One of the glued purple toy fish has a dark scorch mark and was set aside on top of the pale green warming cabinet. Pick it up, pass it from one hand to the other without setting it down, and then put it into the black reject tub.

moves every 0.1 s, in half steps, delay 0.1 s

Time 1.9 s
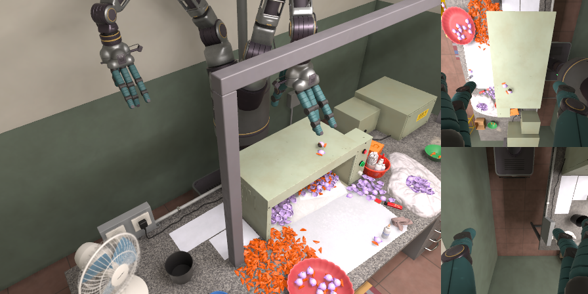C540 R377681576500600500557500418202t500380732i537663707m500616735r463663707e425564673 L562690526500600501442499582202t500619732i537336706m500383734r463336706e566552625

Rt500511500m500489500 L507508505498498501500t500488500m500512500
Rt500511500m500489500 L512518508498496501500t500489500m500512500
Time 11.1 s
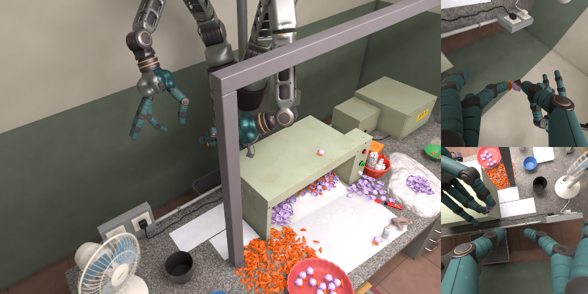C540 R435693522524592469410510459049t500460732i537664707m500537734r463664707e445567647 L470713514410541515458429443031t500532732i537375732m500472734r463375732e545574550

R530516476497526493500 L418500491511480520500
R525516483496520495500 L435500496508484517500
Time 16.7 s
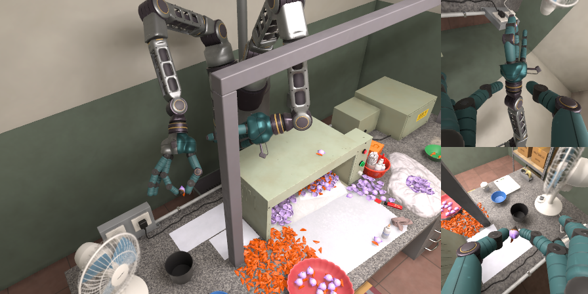C540 R440748479502568427400501499024t500472731i537624732m500524734r463625732e418607620 L481705509403525504479431431060t500546732i537336707m500457735r463336707e550579545

R501580435473512501500
R499580434473512501500
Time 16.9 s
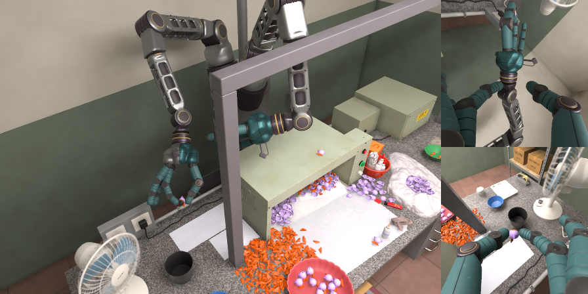C540 R440756472498562422400501503024t500472731i537624732m500524734r463625732e411622616 L481705509403525504479431431060t500546732i537336707m500457735r463336707e550579545

R500578433473510501500
R497574436476510502500
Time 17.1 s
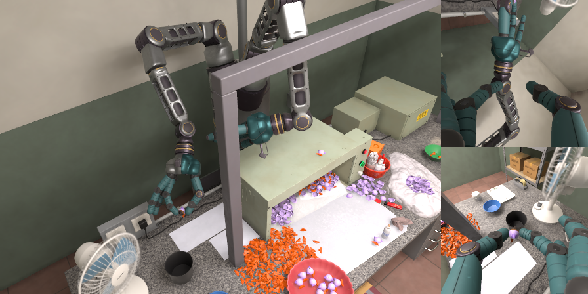C540 R440765464494556418400500507024t500472731i537624732m500524734r463625732e409637611 L481705509403525504479431431060t500546732i537336707m500457735r463336707e550579545

R495564440478508502500
R497550448481506502500
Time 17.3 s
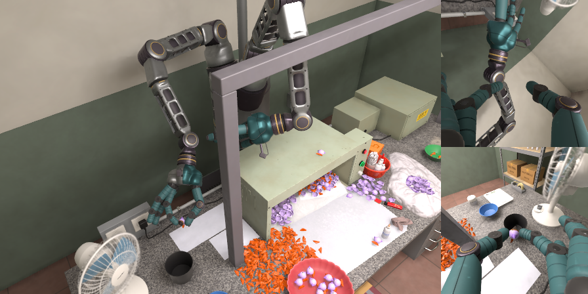C540 R439772457491550414401500510024t500472731i537624732m500524734r463625732e408651608 L481705509403525504479431431060t500546732i537336707m500457735r463336707e550579545

R497538458486506501500
R498526468490504500500
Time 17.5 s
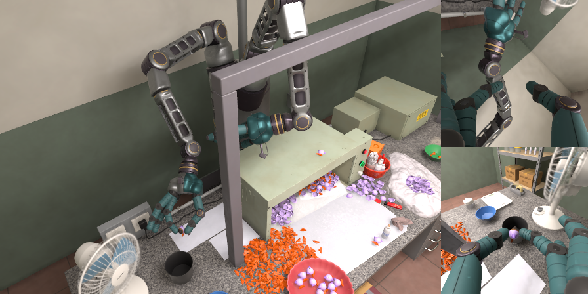C540 R439777451489546412401499512024t500472731i537624732m500524734r463625732e410663606 L481705509403525504479431431060t500546732i537336707m500457735r463336707e550579545

R498516478493502501500
R497506487494502499500
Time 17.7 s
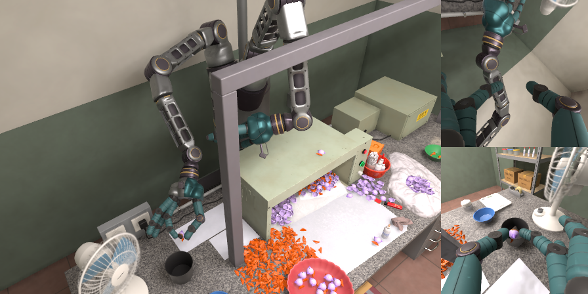C540 R438780448487544411401499514024t500472731i537624732m500524734r463625732e412669604 L481705509403525504479431431060t500546732i537336707m500457735r463336707e550579545

hold
hold
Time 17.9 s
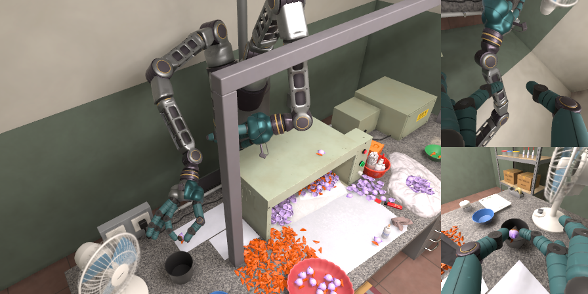C540 R438781447487543411401500514024t500472731i537624732m500524734r463625732e413672604 L481705509403525504479431431060t500546732i537336707m500457735r463336707e550579545

R503496503
hold
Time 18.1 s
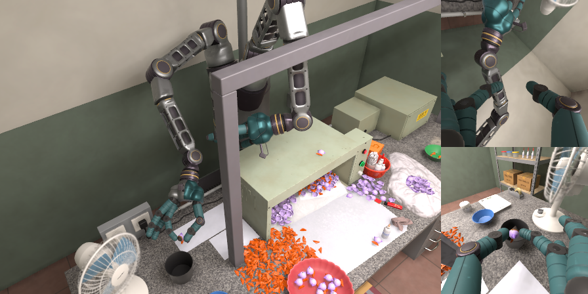C540 R438781447487542410401500514024t500472731i537624732m500524734r463625732e413673604 L481705509403525504479431431060t500546732i537336707m500457735r463336707e550579545

hold
hold
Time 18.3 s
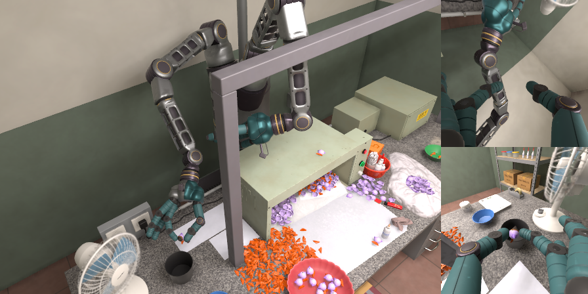C540 R438781447487542410401500514024t500472731i537624732m500524734r463625732e413673604 L481705509403525504479431431060t500546732i537336707m500457735r463336707e550579545

R500494503
hold
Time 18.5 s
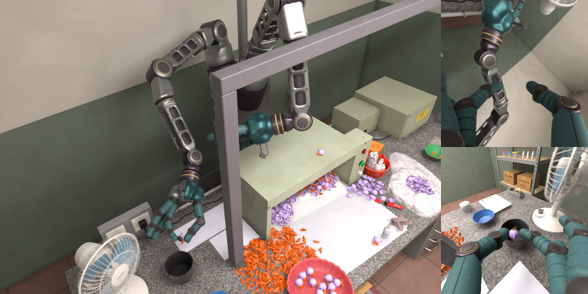C540 R438781447487542410401500514024t500472731i537624732m500524734r463625732e413673604 L481705509403525504479431431060t500546732i537336707m500457735r463336707e550579545

R500494500
hold
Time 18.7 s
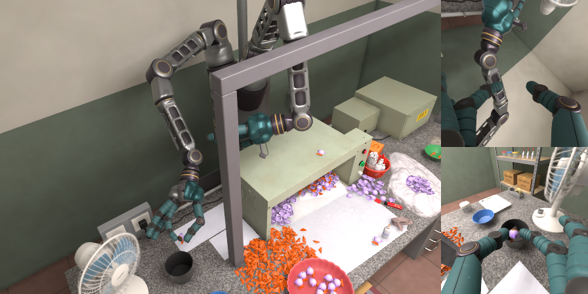C540 R438781447487542410401500514024t500472731i537624732m500524734r463625732e413673604 L481705509403525504479431431060t500546732i537336707m500457735r463336707e550579545

hold
R501494504
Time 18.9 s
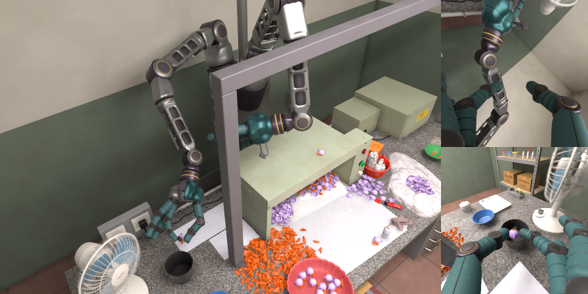C540 R438781446487542410401500514024t500472731i537624732m500524734r463625732e414673603 L481705509403525504479431431060t500546732i537336707m500457735r463336707e550579545

R500494503
R498498494
R497504480
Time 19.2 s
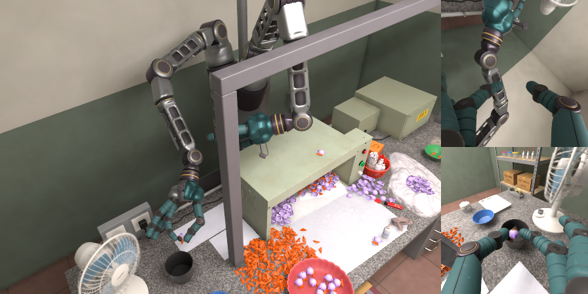C540 R438781446487542410401500514024t500472731i537624732m500524734r463625732e413673603 L481705509403525504479431431060t500546732i537336707m500457735r463336707e550579545

R494512467
R495518458
